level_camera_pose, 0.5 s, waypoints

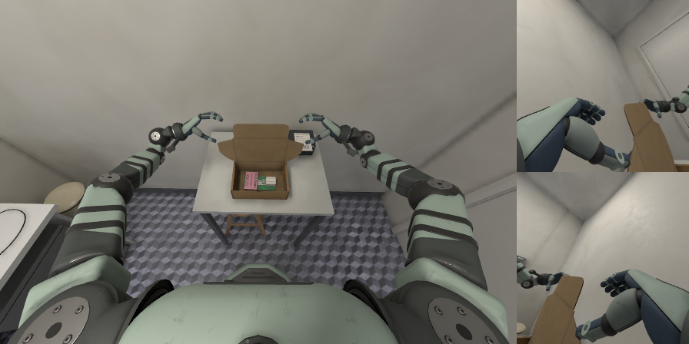R 170 435 468, -91 42 0, -36 -77 52, 68, tips 13 -1 105, 18 80 105, 3 80 105, -10 80 102. L -153 437 478, 91 42 -3, -38 76 -52, 68, tips 13 1 105, 17 -79 105, 3 -79 106, -10 -80 102. Base. Head 0 56. Camera 686, 0 83 56, 100 0 0
R542609367409542500464423552068t500500500i500500500m500500500r500500500 L462609369591542497462576448068t500500500i500500500m500500500r500500500 B500500500 E500500

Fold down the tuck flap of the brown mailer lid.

R535609366409542501464421550068 L470609368591542498462578451068i500501500
